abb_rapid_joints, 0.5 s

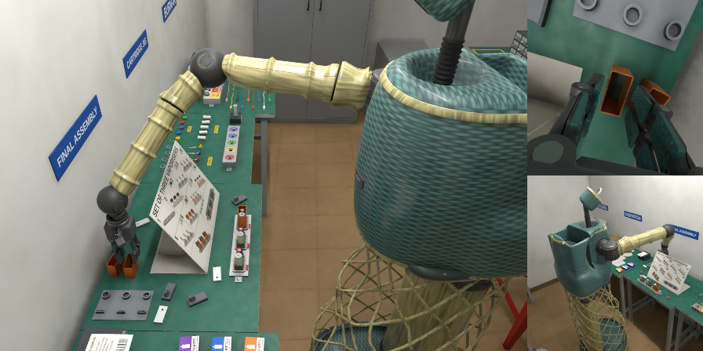R joints 97 21 42 74 -66 -50 -43, 870 -160 85, 0 0 -100, 99 -11 0, 39. Torso joints 812. Base. Camera 535 809 1104, -9 -79 -60, -99 11 0
MoveAbsJ [97.2,20.7,42.0,73.7,-65.5,-49.8,-43.0], vmax, fine, tool0;
g_MoveTo 38.6;
Set_torso [812.2];
Set_base [0.0,0.0,0.0];

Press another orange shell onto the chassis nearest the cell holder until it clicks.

MoveAbsJ [96.0,20.1,41.5,72.5,-65.3,-48.8,-43.4], vmax, fine, tool0;
